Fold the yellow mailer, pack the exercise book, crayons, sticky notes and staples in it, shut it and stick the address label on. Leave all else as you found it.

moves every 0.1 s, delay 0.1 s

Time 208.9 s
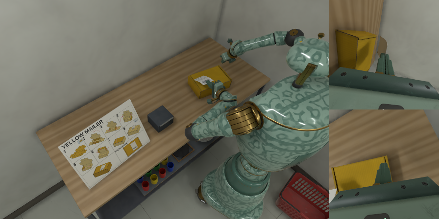C552 R603777564480589541589499545000e676695524 L572770513453524585486403520000e543761415

L541504549498503500500
L534505541498503500500
L526505531498502500500
L514503517
hold
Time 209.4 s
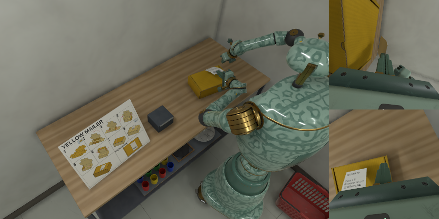C552 R603777564480589541589499545000e676695524 L589772535456527586488404524000e562759436

hold
hold
hold
hold
hold
L499501500
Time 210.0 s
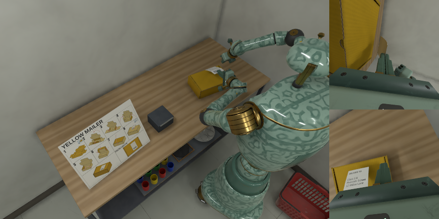C552 R603777564480589541589499545000e676695524 L590772536456527586488404524000e563758437

hold
hold
hold
L500511499e498499501
R498500498 L499523499
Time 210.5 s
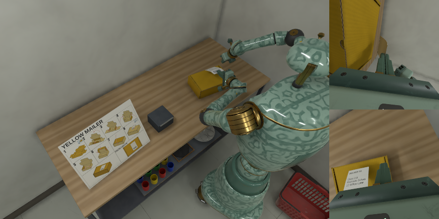C552 R603777564480589541589499545000e676695524 L589773536456527586487404524000e563758437

R487501492 L499526500
R474504485 L500524499
R466510481 L500519498
R466515480 L501515497
R473518483 L502513497
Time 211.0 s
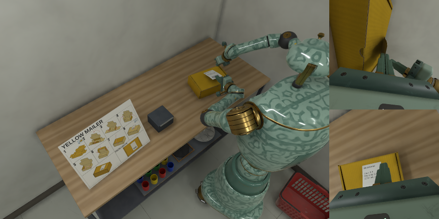C552 R591781558480589541589499545000e668697522 L589785535456527586488404524000e564759436

R482518488e479513492 L503511496
R488519492e485513493 L502507497
R492519494e489513494
R495511497e494508496
Re498501498
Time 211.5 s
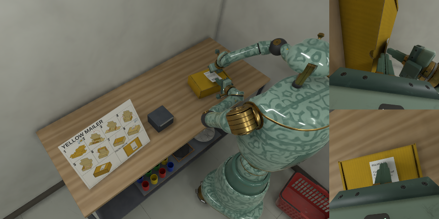C552 R583791552480589541589499545000e657705517 L590790534456527586488404524000e566761435

hold
hold
R500500500500499500500
R500502500501499501500
R500503500501499501500
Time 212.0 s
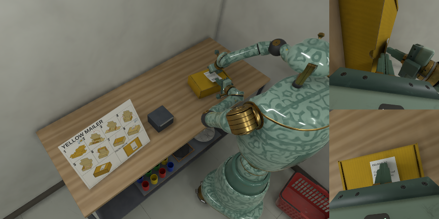C552 R583791552479589541589500546000e656705517 L590790534456527586488404524000e566760435

R500504500
R500504500
R500505499
R500507499
R500500500 L500500500
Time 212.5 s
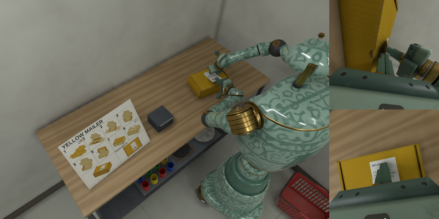C552 R583792552478588542589500546000e656706517 L590789534456527586488404524000e566760436

R500499500500500500500
hold
hold
hold
hold
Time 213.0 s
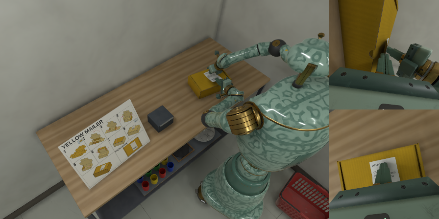C552 R583792552478588542589500546000e656706517 L590790534456527586488404524000e566760436

R500502499 L500498500
R500504499 L500497500500500500514
hold
R500504499 L500499499
hold
